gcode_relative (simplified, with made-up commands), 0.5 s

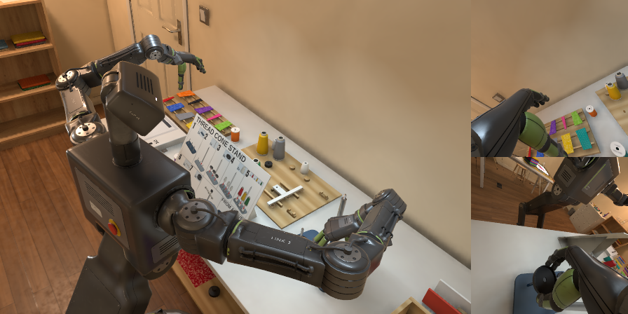R 375 -405 127, -1 0 -100, -58 81 0, 53, tips 15 10 124, 24 78 125, 6 78 125, -10 43 55, -22 42 51. L 543 370 329, 26 0 -96, -96 1 -26, 96, tips 15 12 123, 21 -106 124, 4 -106 125, -13 -107 122, -28 -104 102. Base. Camera -338 -675 1008, 58 53 -61, 69 -72 2

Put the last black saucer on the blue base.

T1 G91 G1 X-0.2 Y0.2 Z-13.7 A0.0 B0.0 C0.0 S38.0
